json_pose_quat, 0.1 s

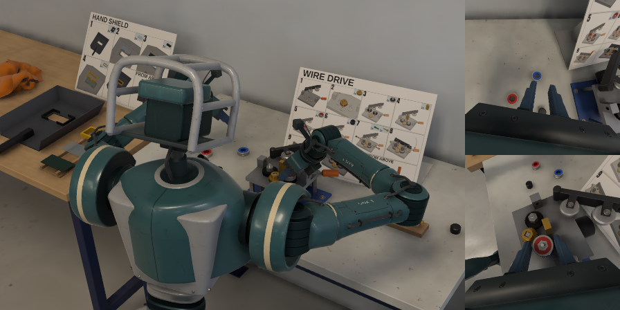R 517 -52 118, 23 57 -79, 93 -37 0, 45. L 663 201 155, 49 -31 -81, -54 -84 0, 25. Base. Camera -995 -629 1268, 74 37 -56, 41 -91 -6
{"right": {"position": [0.517, -0.052, 0.118], "rotation": [0.184, -0.783, -0.529, -0.271], "gripper": 0.045}, "left": {"position": [0.663, 0.201, 0.155], "rotation": [0.083, 0.914, -0.266, 0.294], "gripper": 0.025}, "base": [0.000, 0.000, 0.000]}

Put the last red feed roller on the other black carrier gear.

{"right": {"position": [0.517, -0.052, 0.124], "rotation": [0.185, -0.783, -0.529, -0.270], "gripper": 0.054}, "left": {"position": [0.664, 0.205, 0.151], "rotation": [0.082, 0.915, -0.264, 0.294]}}
